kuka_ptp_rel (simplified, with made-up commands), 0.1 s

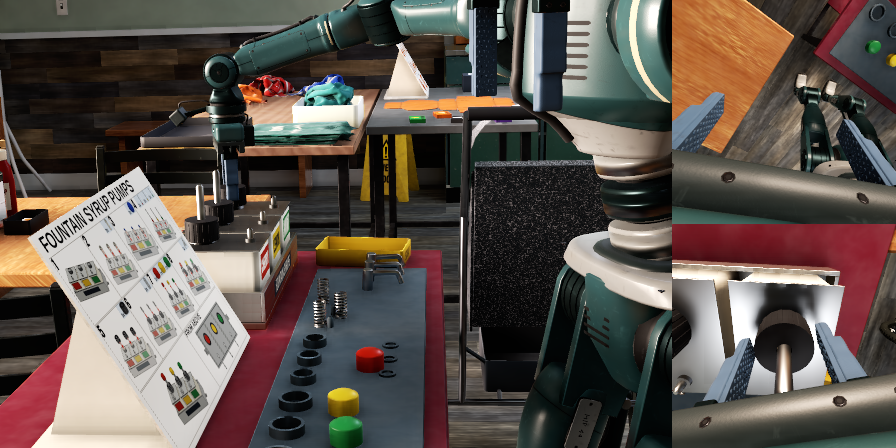R joints 90 76 -113 53 105 -72 -21, 397 -664 146, 0 0 -100, -8 -100 0, 60. L joints -4 113 26 120 121 -96 38, 321 340 409, 0 0 -100, 0 -100 0, 110. Torso joints 479. Base. Camera 679 1116 499, -25 -94 -23, -96 26 -3

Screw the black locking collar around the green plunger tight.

R: PTP_REL {A1 -1.04, A2 0.06, A3 1.37, A4 -0.37, A5 0.06, A6 -0.30, A7 -12.41}
